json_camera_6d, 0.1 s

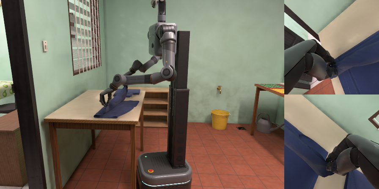R -156 -87 1880, -4 97 22, -100 -5 6, 1, tips 17 35 125, 24 52 125, 6 53 125, -13 47 120. L -269 70 1503, -4 97 24, 100 5 -7, 0, tips 17 -37 124, 24 -54 125, 6 -53 125, -13 -48 121. Base. Camera 520, 0 -97 -23
{"right": {"position": [-0.156, -0.087, 1.880], "rotation": [-0.069, 0.221, -0.973, -0.997, -0.050, 0.059], "gripper": 0.001, "thumb": [0.017, 0.035, 0.125], "index": [0.024, 0.052, 0.125], "middle": [0.006, 0.053, 0.125], "ring": [-0.013, 0.047, 0.120]}, "left": {"position": [-0.269, 0.070, 1.503], "rotation": [0.079, -0.233, 0.969, 0.996, 0.053, -0.068], "gripper": 0.000, "thumb": [0.017, -0.037, 0.124], "index": [0.024, -0.054, 0.125], "middle": [0.006, -0.053, 0.125], "ring": [-0.013, -0.048, 0.121]}, "base": [0.000, 0.000, 0.000]}

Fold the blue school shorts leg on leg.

{"right": {"position": [-0.167, -0.098, 1.879], "rotation": [-0.068, 0.214, -0.974, -0.992, -0.115, 0.044], "gripper": 0.000, "thumb": [0.022, 0.076, 0.104], "index": [0.022, 0.028, 0.114], "middle": [0.006, 0.042, 0.118], "ring": [-0.012, 0.047, 0.120]}, "left": {"position": [-0.275, 0.065, 1.502], "rotation": [0.079, -0.235, 0.969, 0.992, 0.116, -0.053], "gripper": 0.000, "thumb": [0.023, -0.076, 0.104], "index": [0.022, -0.030, 0.113], "middle": [0.006, -0.041, 0.119], "ring": [-0.012, -0.048, 0.121]}, "base": [0.000, 0.000, 0.000]}
